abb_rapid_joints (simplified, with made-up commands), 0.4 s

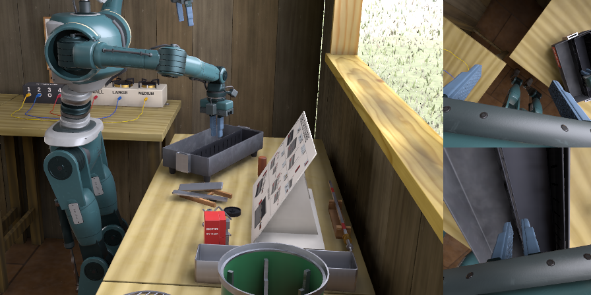R joints 89 12 -107 82 -90 73 9, 484 -16 118, 3 0 -100, 87 -49 3, 16. L joints 4 134 25 112 132 -91 56, 338 318 475, 13 11 -99, 40 -91 -5, 110. Torso joints 497. Base. Camera 574 -1979 705, -3 95 -31, 100 4 2
T_ROB_R: MoveAbsJ [89.2,12.5,-106.7,81.8,-90.1,72.7,9.3], v10, fine, tool0;
T_ROB_R: g_MoveTo 15.5;
T_ROB_L: MoveAbsJ [3.6,134.0,24.8,112.3,131.8,-91.1,56.0], v10, fine, tool0;
T_ROB_L: g_MoveTo 110.0;
Set_torso [496.8];
Set_base [0.0,0.0,0.0];

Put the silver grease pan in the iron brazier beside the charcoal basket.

T_ROB_R: MoveAbsJ [90.0,12.6,-106.2,82.1,-89.5,73.5,9.2], v20, fine, tool0;
T_ROB_L: MoveAbsJ [3.8,133.4,24.7,112.6,131.7,-90.6,56.0], v10, fine, tool0;
